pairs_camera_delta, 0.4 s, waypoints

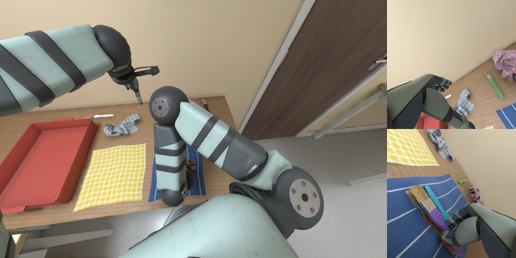R -56 187 610, 6 56 83, -24 -80 56, 11, tips 12 26 105, 17 49 105, 3 49 105, -10 48 101. L -214 -133 488, 0 57 82, 47 72 -50, 81, tips 13 10 103, 18 -89 104, 3 -89 105, -11 -90 102. Base. Head -28 55. Camera 642, 0 -57 -82

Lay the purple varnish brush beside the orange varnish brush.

R: position x=+0 y=-2 z=+3 rotation rx=-0.1 ry=-0.1 rz=+0.2 grip=-11 thumb thumb_x=+1 thumb_y=+18 thumb_z=-6 index index_x=+0 index_y=-10 index_z=-4 middle middle_x=+0 middle_y=-6 middle_z=-3 ring ring_x=+0 ring_y=-2 ring_z=-1 | L: position x=+0 y=+0 z=+1 | base forward=+0 left=+0 turn_left=+0.0 | head pan=+0.1 tilt=+0.0
